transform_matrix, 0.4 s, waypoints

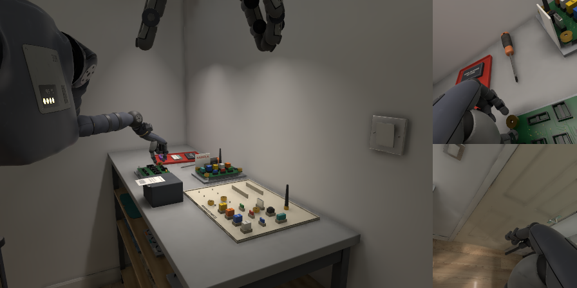R 399 -270 454, 0 0 -100, 100 0 0, 96, tips 15 -12 123, 21 106 124, 4 106 125, -13 107 122, -28 104 102. L 211 746 54, 0 0 -100, -81 -59 0, 14, tips 16 -26 124, 15 -68 125, 6 -43 70, -10 -40 60, -22 -40 54. Base. Camera 390 -574 414, 6 97 -21, 100 -6 0
right matrix: 0.000 1.000 0.000 0.399 1.000 0.000 0.000 -0.270 0.000 0.000 -1.000 0.454; gripper: 0.096; thumb: 0.015 -0.012 0.123; index: 0.021 0.106 0.124; middle: 0.004 0.106 0.125; ring: -0.013 0.107 0.122; little: -0.028 0.104 0.102
left matrix: 0.593 -0.805 -0.004 0.211 -0.805 -0.593 -0.001 0.746 -0.002 0.003 -1.000 0.054; gripper: 0.014; thumb: 0.016 -0.026 0.124; index: 0.015 -0.068 0.125; middle: 0.006 -0.043 0.070; ring: -0.010 -0.040 0.060; little: -0.022 -0.040 0.054
base: 0.000 0.000 0.000

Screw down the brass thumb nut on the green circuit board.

right matrix: 0.000 1.000 0.000 0.400 1.000 0.000 0.001 -0.270 0.001 0.000 -1.000 0.454
left matrix: 0.982 -0.189 0.004 0.211 -0.189 -0.982 -0.005 0.746 0.004 0.004 -1.000 0.053; gripper: 0.015; middle: 0.006 -0.044 0.073; ring: -0.010 -0.040 0.063; little: -0.021 -0.039 0.059
